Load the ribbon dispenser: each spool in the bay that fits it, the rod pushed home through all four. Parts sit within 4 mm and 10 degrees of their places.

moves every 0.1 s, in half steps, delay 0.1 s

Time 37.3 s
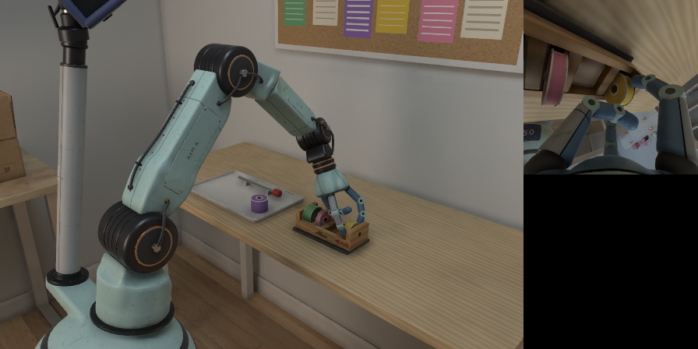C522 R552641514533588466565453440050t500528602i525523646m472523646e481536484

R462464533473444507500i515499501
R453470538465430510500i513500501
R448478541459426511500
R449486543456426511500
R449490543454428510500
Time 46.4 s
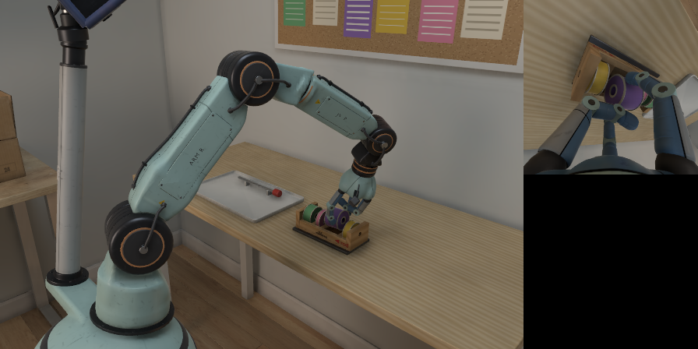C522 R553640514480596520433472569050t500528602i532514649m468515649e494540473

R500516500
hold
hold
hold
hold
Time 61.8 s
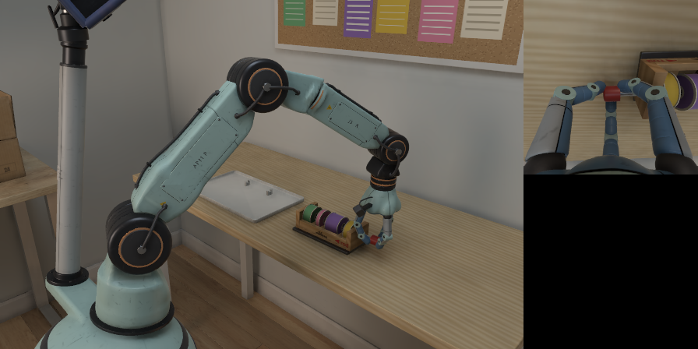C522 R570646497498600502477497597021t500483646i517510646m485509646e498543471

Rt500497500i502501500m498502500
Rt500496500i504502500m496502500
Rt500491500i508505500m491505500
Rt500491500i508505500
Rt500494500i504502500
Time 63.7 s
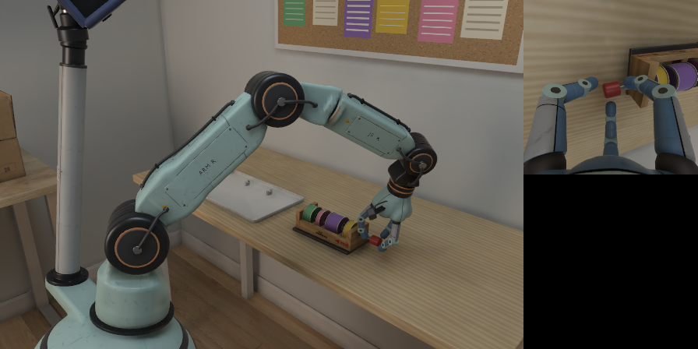C522 R571644497474593526482469593043t500470646i526515646m475515646e510553465

R514496502527500525500
R514498502527500525500
R509498503524500524500
R505498507522500521500
R493498515514500512500
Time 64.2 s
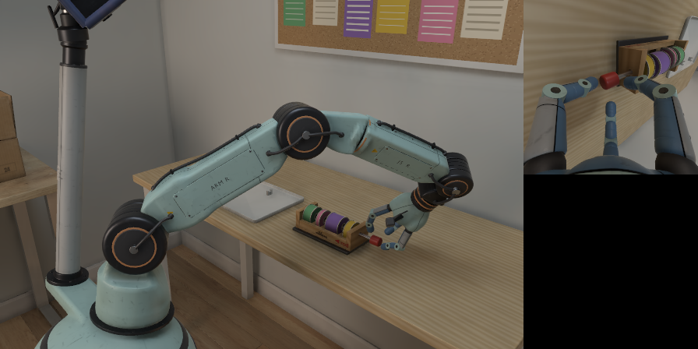C522 R574642498455577546492445583043t500470646i526515646m475515646e521567460

R482500523507500507500
R477500526
R478500525
R480500521
R484500516
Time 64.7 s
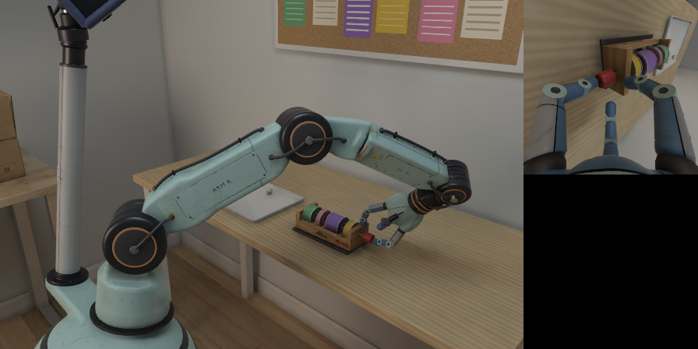C522 R569642504451572549494441581044t500470646i526515646m475515646e520566462

R490500510
R493500507
hold
R497500502
hold
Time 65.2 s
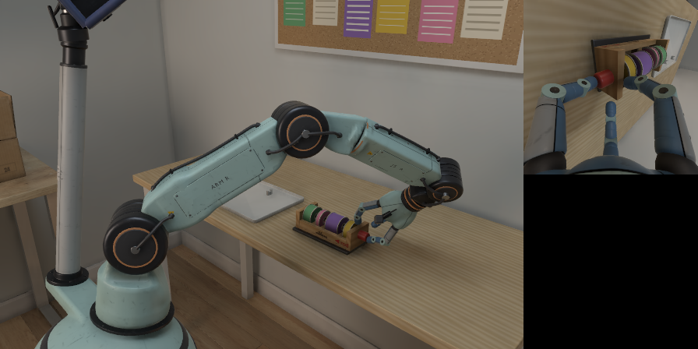C522 R567642506452572549494441581044t500469646i526515646m475515646e518563463

Rt500502500
Rt500494500i506504500m493504500
R502498496t500480500i516509500m483510500
R509492489t500473499i519511500m481511500
R520478479t500482500i514508500
R524462476t500495500
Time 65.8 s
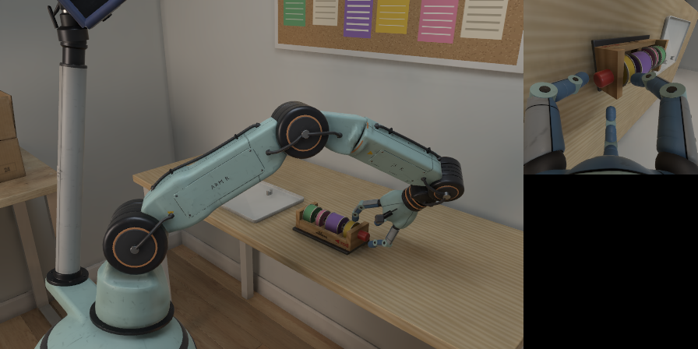C522 R568641505451572549494441581077t500451647i539522647m461523647e518564463

R522442480t500502500
R517424483t500503500
R514416485
R512418486
R509438492
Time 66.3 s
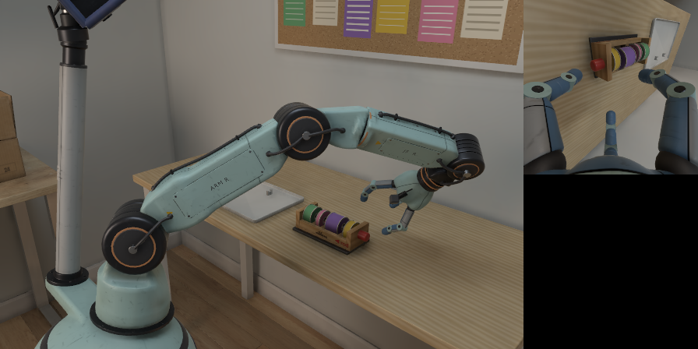C522 R573622500452572549494441581090t500447646i546526646m455527646e519563459

R505460494
R503480498
hold
hold
hold
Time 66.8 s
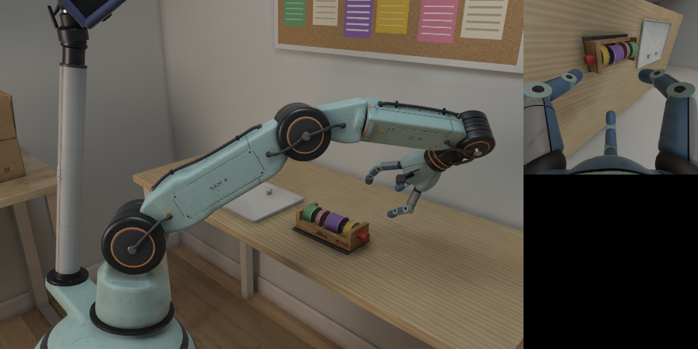C522 R575614498451572549494441581090t500447646i546526646m455527646e519563458

hold
hold
hold
hold
hold
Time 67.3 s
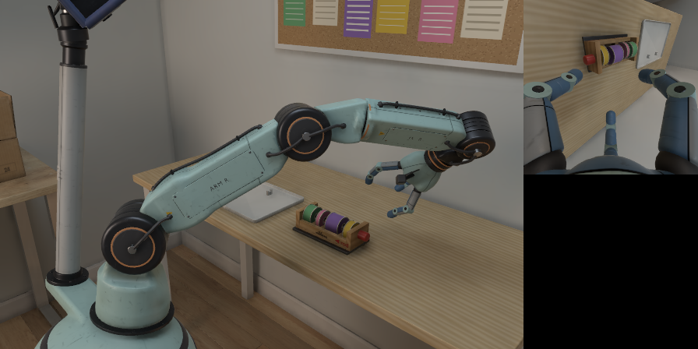C522 R574614498451572549494441581090t500447646i546526646m455527646e519563458

hold
hold
hold
hold
hold
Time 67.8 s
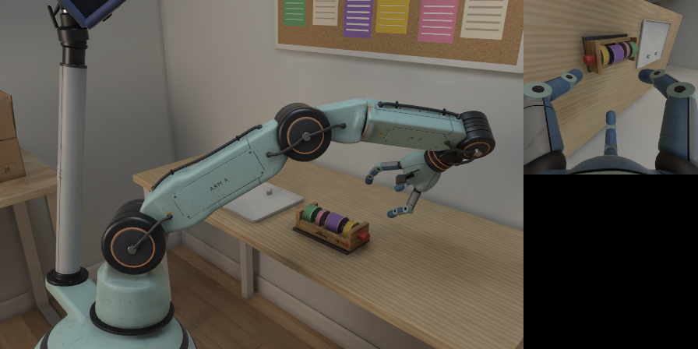C522 R574614498451572549494441581090t500447646i546526646m455527646e519563458

done
